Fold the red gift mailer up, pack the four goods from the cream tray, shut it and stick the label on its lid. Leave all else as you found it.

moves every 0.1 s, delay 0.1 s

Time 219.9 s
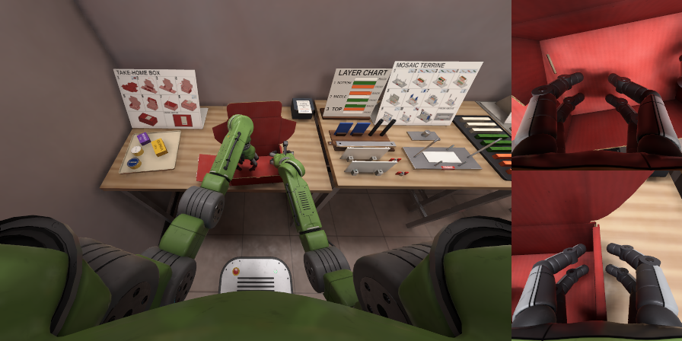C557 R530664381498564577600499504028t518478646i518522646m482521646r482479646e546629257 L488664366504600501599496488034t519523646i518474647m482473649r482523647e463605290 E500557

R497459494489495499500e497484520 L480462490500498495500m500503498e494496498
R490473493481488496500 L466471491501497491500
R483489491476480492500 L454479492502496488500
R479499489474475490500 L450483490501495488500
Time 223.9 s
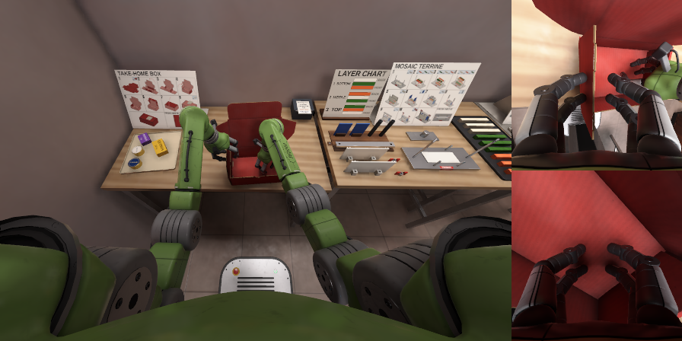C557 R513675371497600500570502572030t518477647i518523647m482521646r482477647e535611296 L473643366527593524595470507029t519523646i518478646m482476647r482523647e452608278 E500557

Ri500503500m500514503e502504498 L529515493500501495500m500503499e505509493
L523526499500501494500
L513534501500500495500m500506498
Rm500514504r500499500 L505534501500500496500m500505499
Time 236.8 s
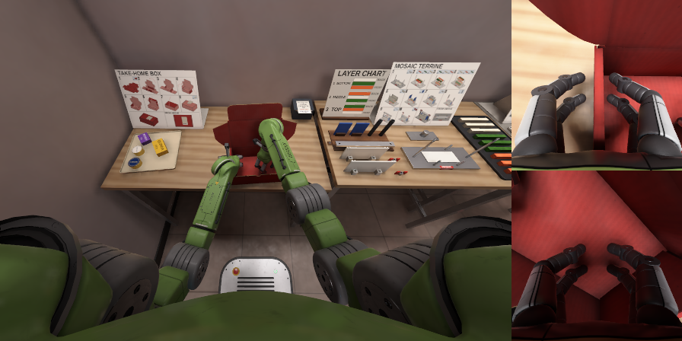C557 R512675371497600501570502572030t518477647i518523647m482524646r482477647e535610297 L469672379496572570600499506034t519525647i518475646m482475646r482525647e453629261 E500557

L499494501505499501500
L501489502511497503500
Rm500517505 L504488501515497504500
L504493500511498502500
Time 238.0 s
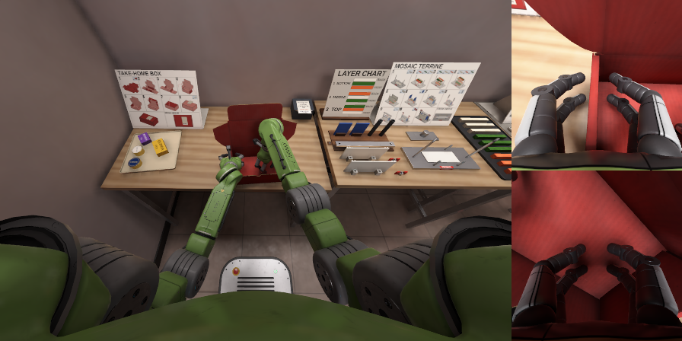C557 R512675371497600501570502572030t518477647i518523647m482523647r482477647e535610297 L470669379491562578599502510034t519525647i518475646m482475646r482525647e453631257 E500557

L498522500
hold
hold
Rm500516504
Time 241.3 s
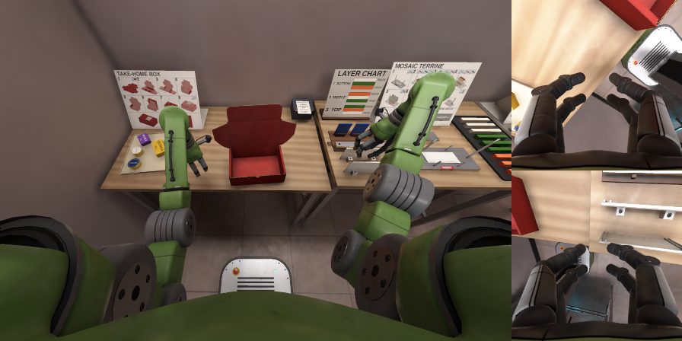C557 R604628356482598499598518508030t518477647i518523647m482523647r482477647e576584293 L439648351500600500557500418034t519525647i518475646m482475646r482525647e446609278 E500557

hold
L499499498
R499499498 L499499497
L499499497
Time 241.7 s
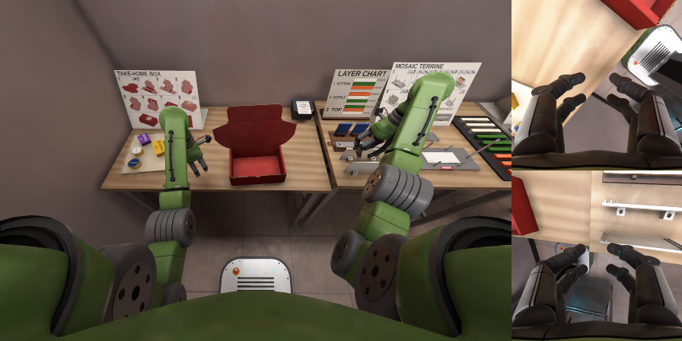C557 R604628356482598499598518508030t518477647i518523647m482523647r482477647e577585293 L439648351500600500557500418034t519525647i518475646m482475646r482525647e446609278 E500557

hold
hold
hold
R499498499 L499498499
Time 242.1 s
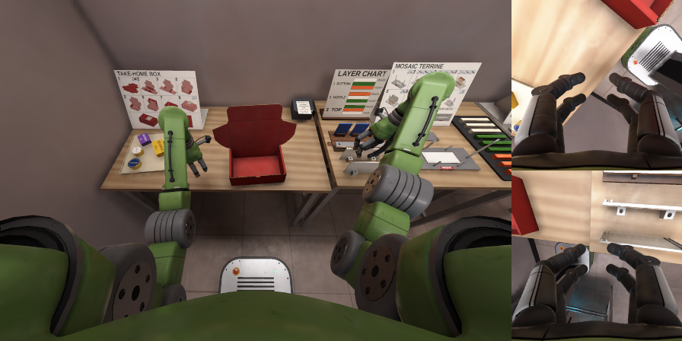C557 R604627356483598499598518508030t518477647i518523647m482523647r482477647e576585293 L439648351500600500557500418034t519525647i518475646m482475646r482525647e446609278 E500557

R499491499e501496502 L499492499e500489501
R499482499e501487503 L499483499e500481501
R500476499e501478502 L500476499e500477502
R500474498e500475501 L500474499e500476502
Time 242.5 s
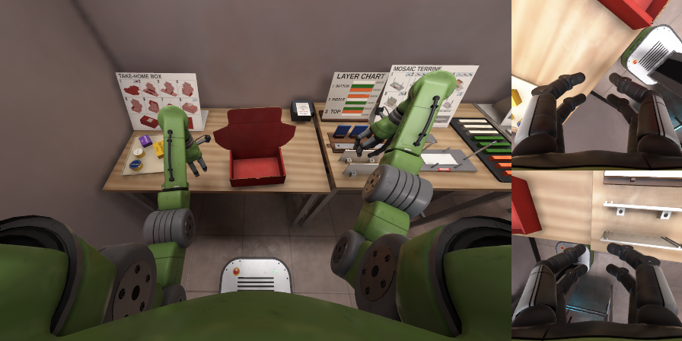C557 R604627356482598499598518508030t518477647i518523647m482523647r482477647e576586293 L439647351500600500557500418034t519525647i518475646m482475646r482525647e446609277 E500557

R499475498e500476501 L500475499e500476502
R499480499e500481501 L499480499e500479501
R499488499e500488502 L499488499e500487501
hold
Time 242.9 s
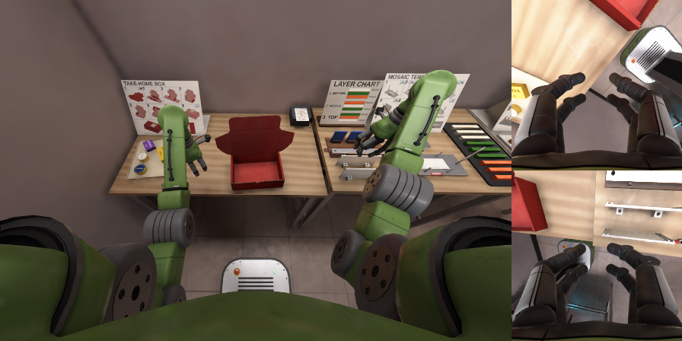C557 R604627356483598499598517508030t518477647i518523647m482523647r482477647e577585293 L439647351500600500557500418034t519525647i518475646m482475646r482525647e446608278 E500557

hold
hold
hold
hold
B501502500
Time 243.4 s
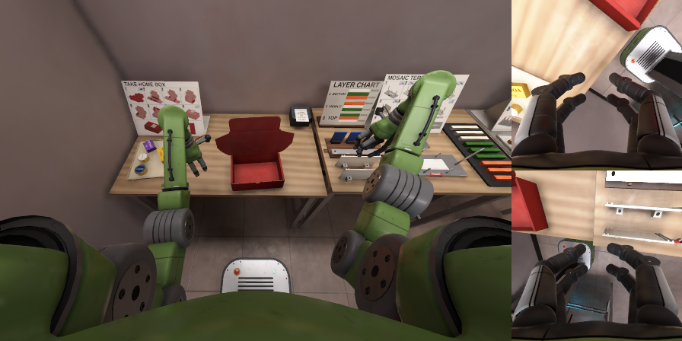C557 R604627356483598499598518508030t518477647i518523647m482523647r482477647e576584293 L439647351500600500557500418034t519525647i518475646m482475646r482525647e446607277 E500557

B506508499
B514518498
B522528498
B528536498
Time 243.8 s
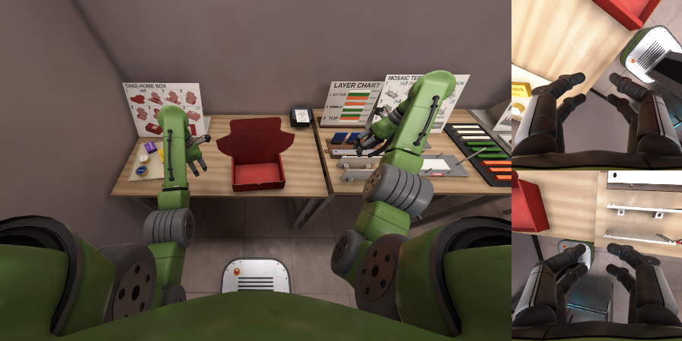C557 R603627357482598499598518508030t518477647i518523647m482523647r482477647e574585295 L438646352500600501557501418034t519525647i518475646m482475646r482525647e444608279 E500557

B533542497
B537547496
B539550496
B539549496
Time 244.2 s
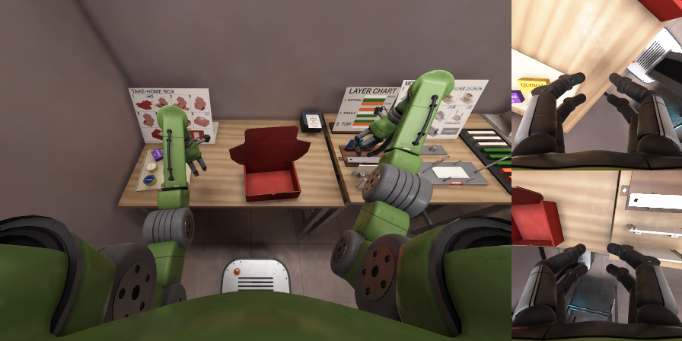C557 R603627357483598498598517508030t518477647i518523647m482523647r482477647e576584293 L438647351500600500557500418034t519525647i518475646m482475646r482525647e446607278 E500557

B537547497
B534544497
B530539497
B524531497
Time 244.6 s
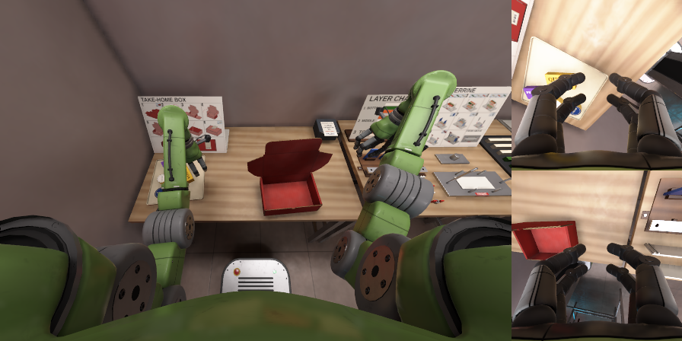C557 R604627356483598499598517508030t518477647i518523647m482523647r482477647e577584292 L439647350500600500557500418034t519525647i518475646m482475646r482525647e447607277 E500557

B517522498
B509512499
hold
hold
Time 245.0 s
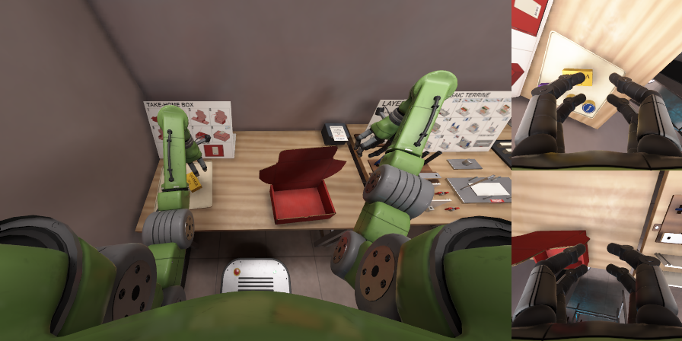C557 R605626355483599498598517508030t518477647i518523647m482523647r482477647e579584291 L440647350501600500557499418034t519525647i518475646m482475646r482525647e449607275 E500557

hold
hold
hold
hold
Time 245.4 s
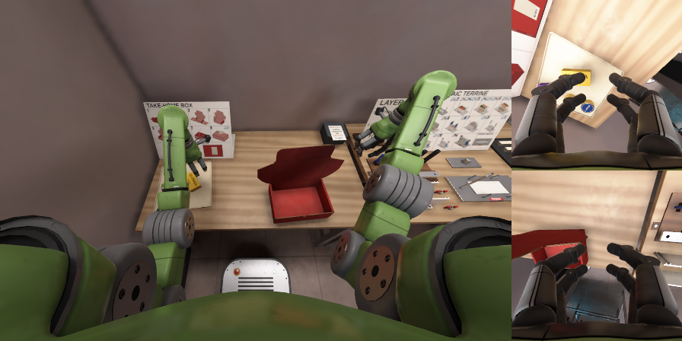C557 R604627356482598499598518508030t518477647i518523647m482523647r482477647e575584293 L438646351500600500557500418034t519525647i518475646m482475646r482525647e445607278 E500557

hold
hold
hold
hold
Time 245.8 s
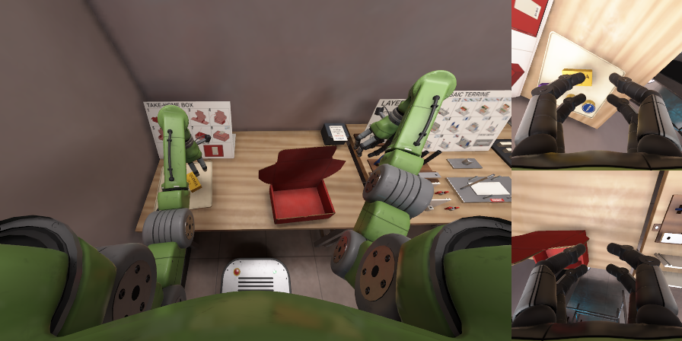C557 R604627356483598499598517508030t518477647i518523647m482523647r482477647e577584292 L439647351500600500557500418034t519525647i518475646m482475646r482525647e447607277 E500557

L479508499500491500500t499505500i500495501m500495501r500505500
L458517499500482500500t499510500i500489501m500490501r500511500e487505503
L450520498500479500500t500514500i500486500m500486500r500514500e485504502
L449519498500478500500e484505503
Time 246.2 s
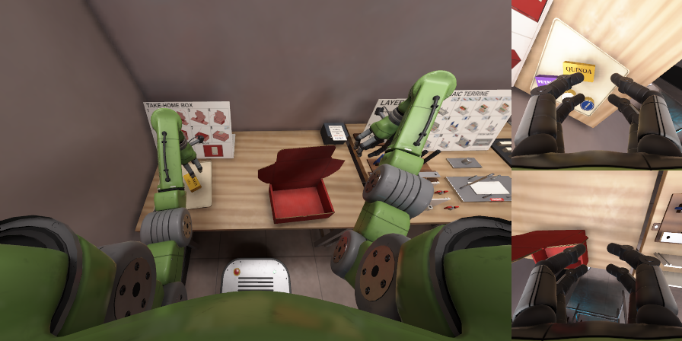C557 R604627356482598499598518508030t518477647i518523647m482523647r482477647e576585293 L430650351500600500567500426042t518529647i518471647m482471647r482529647e443608278 E500557

L450519497501478500500
L451519497501479501500i500497500
L451518498501479501500
L453520498500479501500
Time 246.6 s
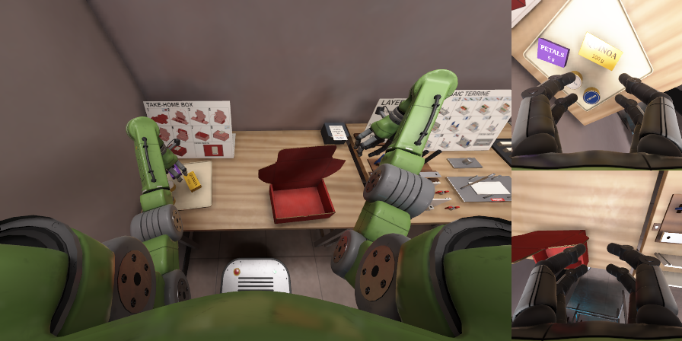C557 R604626356483598499598517508030t518477647i518523647m482523647r482477647e577584293 L409658350501600500587499451063t519540647i518461647m482461646r482539647e436610280 E500557

L463529498500483501500
L474535498501489501500
L487523498501495502500
L497508499
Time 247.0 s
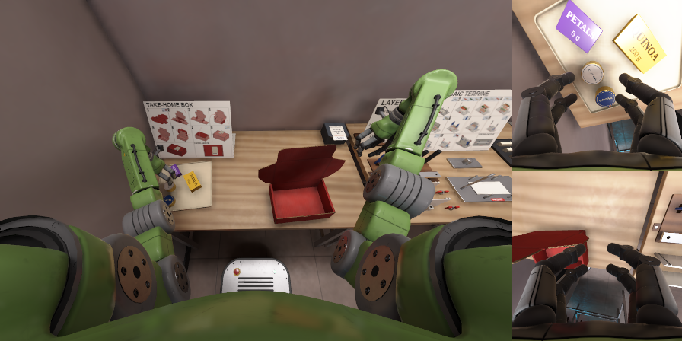C557 R604626356483598499598517508030t518477647i518523647m482523647r482477647e577584292 L393670350501600499597499474063t519540647i518460647m482461646r482539647e430613283 E500557

L501500499
hold
L500499499
hold
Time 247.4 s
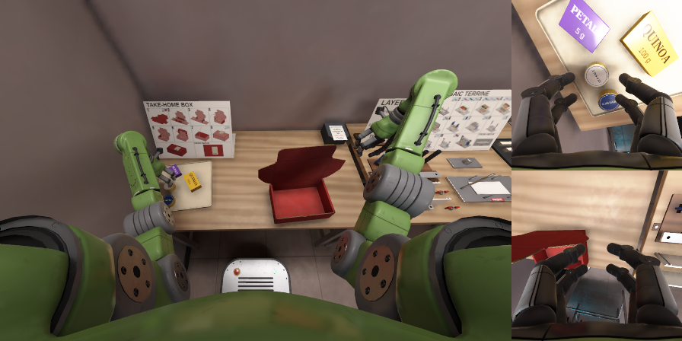C557 R604626356483598499598518508030t518477647i518523647m482523647r482477647e577584293 L392672350500600500597500475063t519540647i518460647m482461646r482539647e429614282 E500557

hold
hold
hold
L500508499
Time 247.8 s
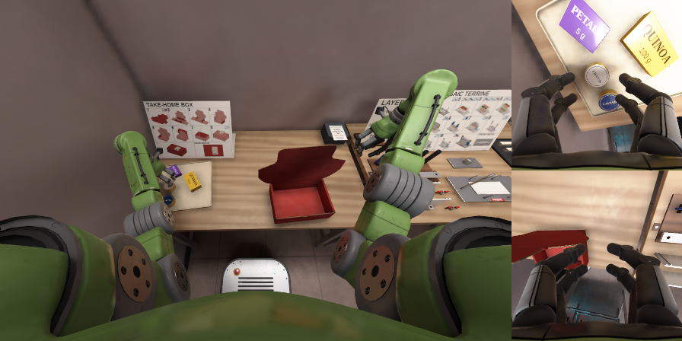C557 R604626356483598499598517508030t518477647i518523647m482523647r482477647e577584293 L392673350499600500597501475063t519540647i518460647m482461646r482539647e430614282 E500557

L499518498
L499521498
L500520499
L500520499
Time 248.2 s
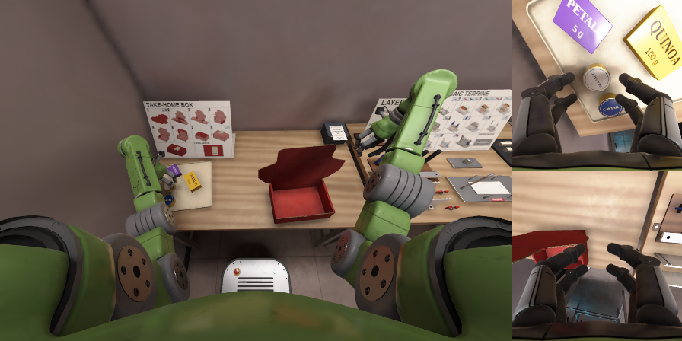C557 R604626356483598499598518508030t518477647i518523647m482523647r482477647e577584293 L391679350500600500597500475063t519540647i518460647m482461646r482539647e429616282 E500557

L500518498
L500510498
L500503499
hold
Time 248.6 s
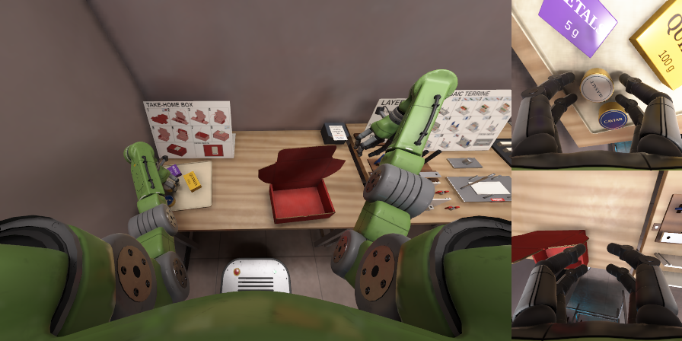C557 R604626356483598499598517508030t518477647i518523647m482523647r482477647e577584292 L391686349500600500597500475063t519540647i518460647m482461646r482539647e429618282 E500557

hold
Lt500497500i500503500m500503500r500497500
Lt500495500i500505500m500505500r500495500
hold
Lt500495500i500505500m500505500r500495500
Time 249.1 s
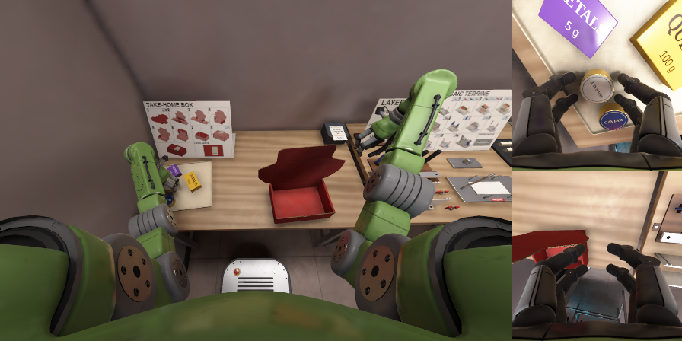C557 R604626356483598499598517508030t518477647i518523647m482523647r482477647e577584293 L391686349499600500597501475057t519536647i518463647m482463646r482536647e429618282 E500557

Lt500495500i500505500m500505500r500495500
Lt500495500i500505500m500505500r500495500
Lt500494500i500505500m500505500r500494500
Lt500494500i500506500m500505500r500494500
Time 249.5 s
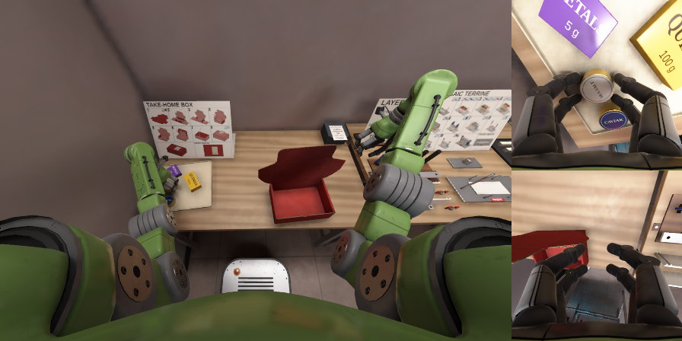C557 R604626356483598499598517508030t518477647i518523647m482523647r482477647e577584293 L391686349499600500597501475046t519531647i518468647m482469646r482531647e429618282 E500557

Lt500494500i500506500m500505500r500494500
Lt500500499i500506500m500505500r500494500
Li500501499m500505500r500494499
Lt500496499i500504499m500503500r500496499
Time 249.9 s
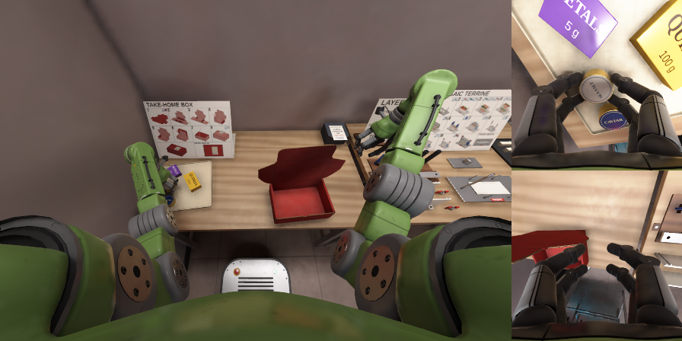C557 R604626356483598499598517508030t518477647i518523647m482523647r482477647e577584293 L391686349499600500597501475039t519527647i518472647m482473647r482525647e429618282 E500557

Lt500490498i500512496m500510497r500489496
Lt500487497i500517495m500514495r500484494
Lm500515495r500485495
Lm500514496
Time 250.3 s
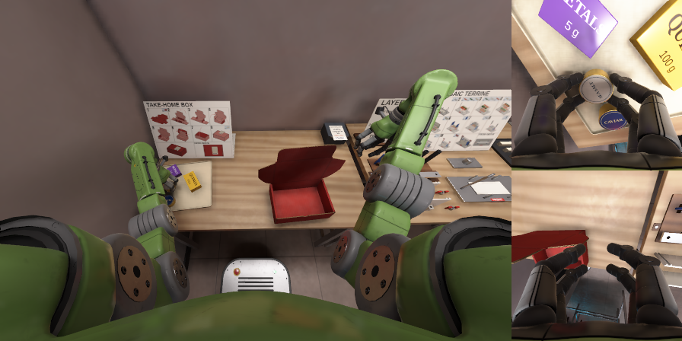C557 R604626356483598499598517508030t518477647i518523647m482523647r482477647e577584293 L391686349499600500597501475035t519525646i518473646m482475646r482524646e429618282 E500557

hold
Lm500513496
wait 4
L500496499
L500481499e500497501
L503465498e501493500
L515461494500503499500t499489497i500517495m500514496r500485496
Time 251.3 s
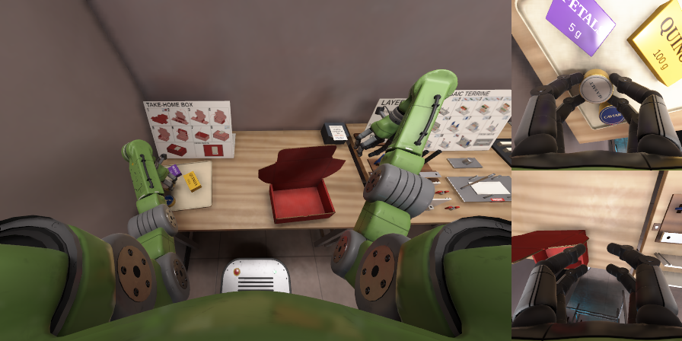C557 R604626356483598499598517508030t518477647i518523647m482523647r482477647e577584292 L391681349499600500597501475035t519525646i518474646m482475646r482524646e430618282 E500557

L530465489500506499500t499488496i500519494m500516495r500483495
L546478484499509500500t499486496i500521494m500518495r500481494
L557488481499512500500i500522493m500519494r500480493
L561494479499513499500
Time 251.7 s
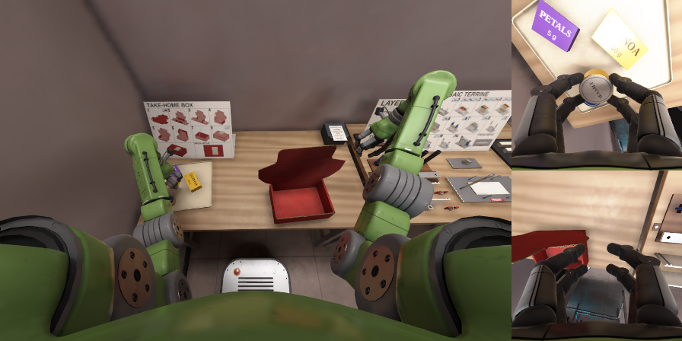C557 R604627356483598499598517508030t518477647i518523647m482523647r482477647e577584293 L407669345499600501594501465035t519524646i518474646m482475646r482523646e436616275 E500557

L562495479499513499500t500486495
L562495479499513499500e519501473
L562495479499513499500e515502475
L562495479499513498500
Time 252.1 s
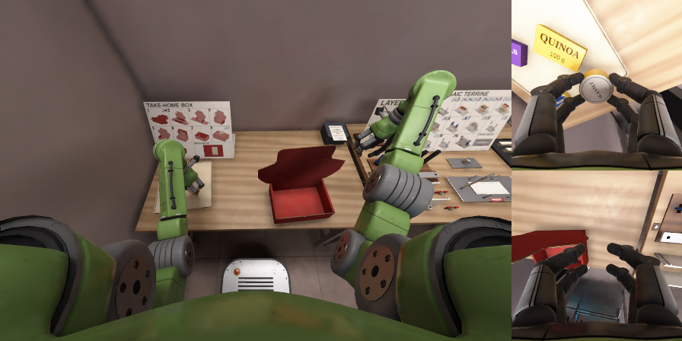C557 R604627356482598499598518508030t518477647i518523647m482523647r482477647e576584293 L433667336498600501585502447034t519524646i518474646m482475646r482523646e446617262 E500557

L562495479499513498500
L562495478499513499500
L561495478499513499500
L561495479499513499500e503497494
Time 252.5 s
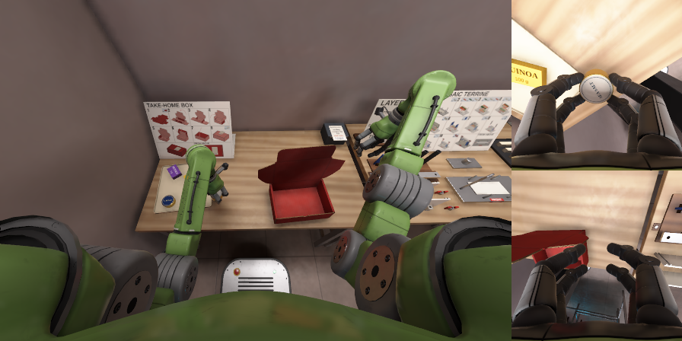C557 R604627356483598499598518508030t518477647i518523647m482523647r482477647e576584293 L460664327499600501573502432034t519524646i518474646m482475646r482523646e450616252 E500557

Re500499501 L561495479499514498500e504503500
L562495481499515498500e507502507
L563495485499516499500e512499513
Re500499501 L564497492499520499500e519498521
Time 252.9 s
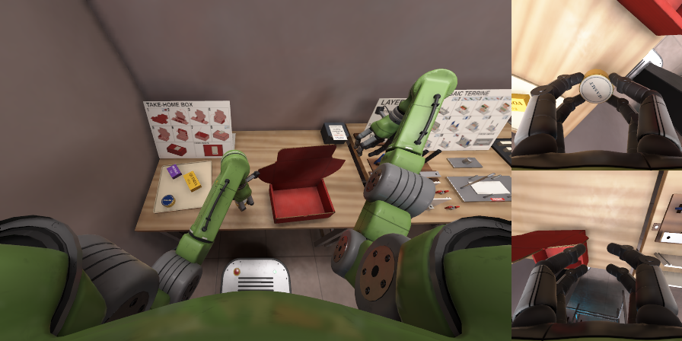C557 R604626356483598499598518508030t518477647i518523647m482523647r482477647e576584293 L487662320499600501557501418034t519524646i518474646m482475646r482523646e452615252 E500557

L564499499499524499500e526496526
L563499507500524498500
L560499512500523498500
L553505515500518499500
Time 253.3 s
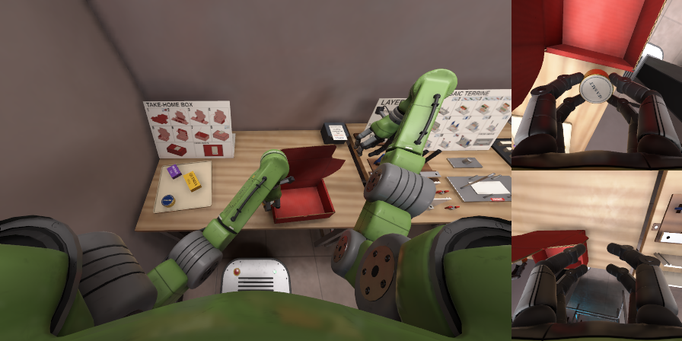C557 R604626356483598499598517508030t518477647i518523647m482523647r482477647e576583293 L515661321499600500526500403034t519524646i518474646m482475646r482523646e463614262 E500557

L542512517500513499500
L524525511501507498500
L507536503
L499541498
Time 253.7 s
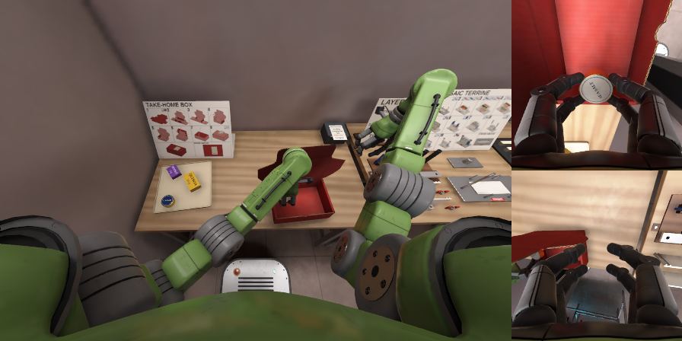C557 R603626356482598499598518508030t518477647i518523647m482523647r482477647e575583292 L529670326499600499510500401034t519524646i518474646m482475646r482523646e475613272 E500557

L498539498
L499530499
L499519499
L500509499
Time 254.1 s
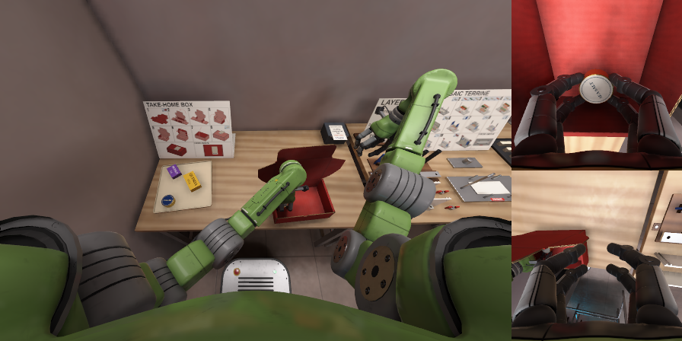C557 R604626356483598499598517508030t518477647i518523647m482523647r482477647e576583293 L530684327500600500510500401034t519524646i518474646m482475646r482523646e475620272 E500557

Lt499488496i501518494m501516495r501484495
Lt499490497i501515495m501513496r501487496
Li501516495m501513496r501487496
Li501516495m501513496r501487496
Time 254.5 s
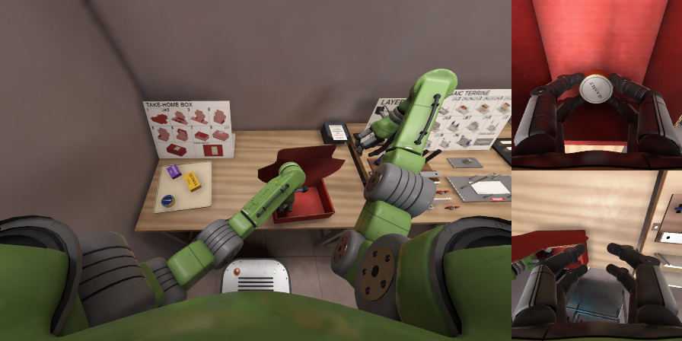C557 R604626356482598499598518508030t518477647i518523647m482523647r482477647e576583293 L530686326500600500510500401035t519524646i518474646m482475646r482523646e475620271 E500557

Li501516495m501513496r501487496
Lt500495498i500508498m500507498r500493498
Lt501500500i500501500m500501500r500499500
Lt500501500i500499500m500499500r500501500
Lt500501500i500498500m500498500r500501500
Lt499502500i500498500m500498500r500502500
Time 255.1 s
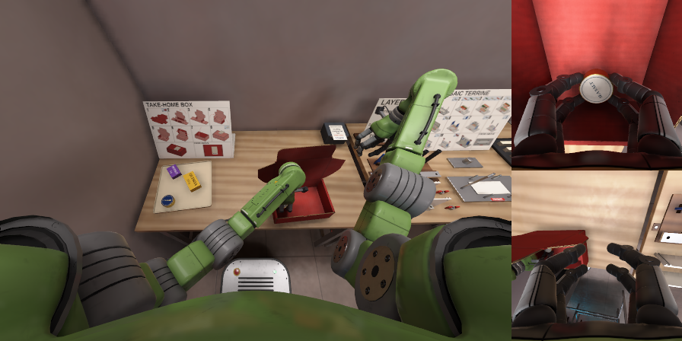C557 R604626356482598499598518508030t518477647i518523647m482523647r482477647e576583293 L530686326500600500510500401037t520526646i518472647m482474646r482525647e475620271 E500557

Lt500503500i500498500m500497500r500503500
Lt499508500i500493500m500493500r500509500
Li500494500r500508500
Li500496500
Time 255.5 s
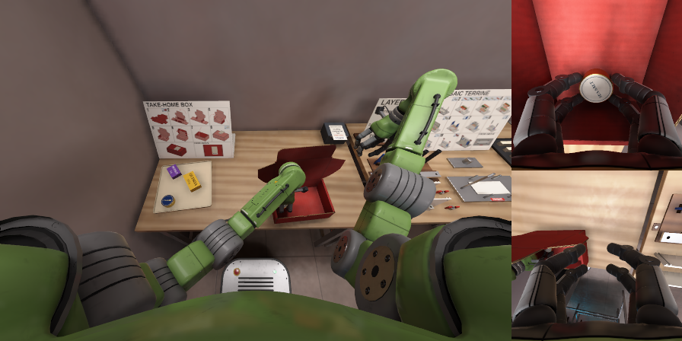C557 R604626356482598499598518508030t518477647i518523647m482523647r482477647e576583293 L530686326500600500510500401044t519530646i518469647m482470646r482528647e475620271 E500557

hold
hold
hold
L499488499
L499466499e501491502
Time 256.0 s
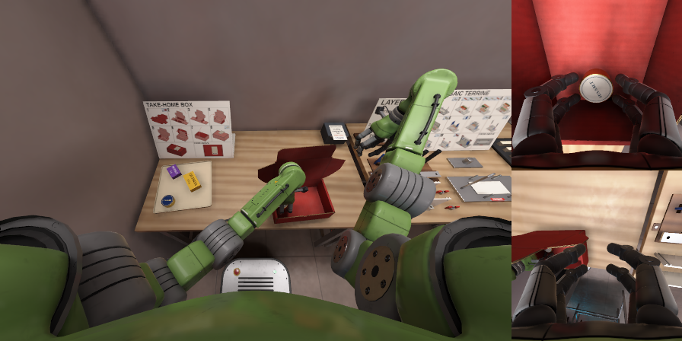C557 R604626356482598499598518508030t518477647i518523647m482523647r482477647e576583293 L530686326500600500510500401053t518534646i518466647m482466646r482534647e475620271 E500557

L499451499e502487503
L499447499
L487457493499505500500
L465475484499512501500
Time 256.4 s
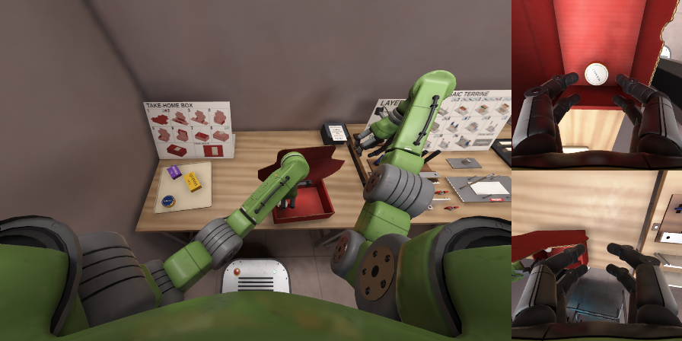C557 R604627356483598499598518508030t518477647i518523647m482523647r482477647e576584293 L530669326501600501510501401053t518535646i518466647m482466646r482534647e475616271 E500557

L448489480499518501500
L440496482499522501500
L437500488499523501500
L436502495499523501500
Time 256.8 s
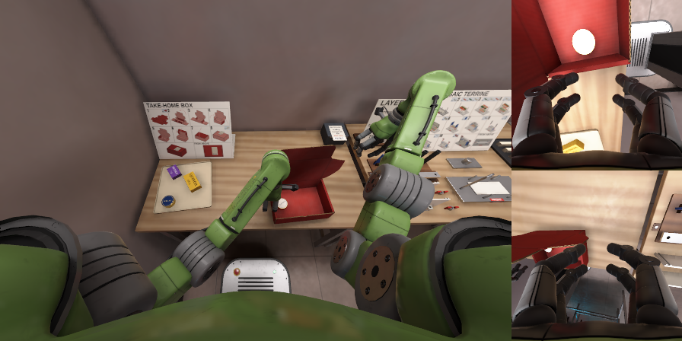C557 R604627356482598499598518508030t518477647i518523647m482523647r482477647e576584293 L510662320501600501486501401053t518535646i518466647m482466646r482534647e462617261 E500557

L438503505499521501500
L439504515500518501500
L441505522500516501500
L441506526500515502500
